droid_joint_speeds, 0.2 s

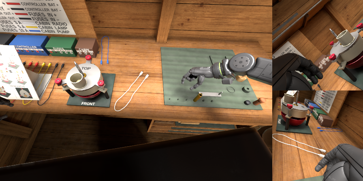R joints 65 91 -89 117 122 -38 -32, 378 -292 980, -19 32 -93, 77 63 6, 21, tips 13 16 104, 13 63 105, 5 37 63, -8 34 56, -18 33 50. L joints 90 122 -109 117 147 -33 -79, 340 440 1032, 37 -21 -91, -78 45 -42, 32, tips 13 -17 105, 20 -62 105, 5 -61 105, -8 -34 56, -18 -33 50. Torso joints 792. Base. Camera 117 -10 1445, 49 -7 -87, -15 -99 0

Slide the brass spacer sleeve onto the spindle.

[-0.18, 0.21, -0.21, -0.51, 0.82, -0.05, -0.61, 0.74, 0.000, 0.000, 0.000, 0.000, 0.000, 0.000, 0.000, 0.000, 0.000, 0.000, 0.000, 0.000, 0.000, 0.000, 0.000, 0.00, 0.00, 0.00, 0.00, 0.00, 0.00, 0.00, 0.60, 0.000, 0.000, 0.000, 0.000, 0.000, 0.000, 0.000, 0.000, 0.000, 0.000, 0.000, 0.000, 0.000, 0.000, 0.000, 0.000, 0.000, 0.000, 0.00]
